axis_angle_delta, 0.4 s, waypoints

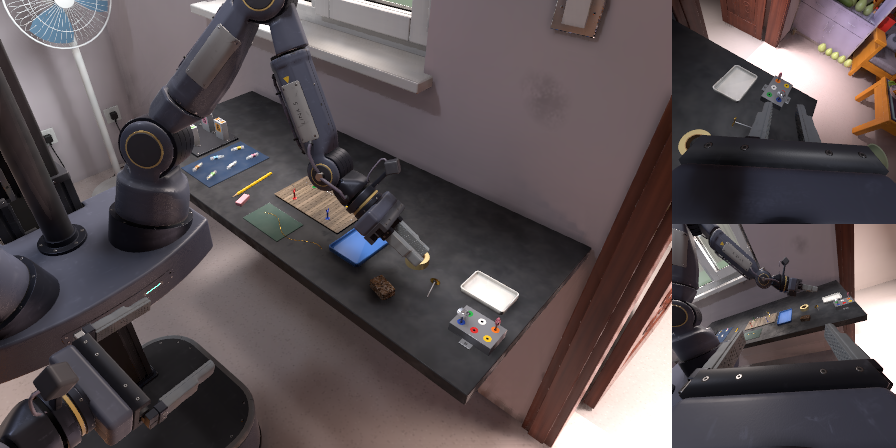R 450 -38 1019, -9 98 -15, 96 5 -27, 110. L 533 404 904, 84 13 -53, 29 -93 23, 31. Camera 855 -184 1509, -51 58 -63, 75 66 -1

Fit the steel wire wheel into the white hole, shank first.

right position: 0.1 -0.1 -0.1; rotation: 0.77 -0.39 0.51 0.1
left position: 8.0 0.1 -6.0; rotation: 0.80 0.57 0.19 14.0
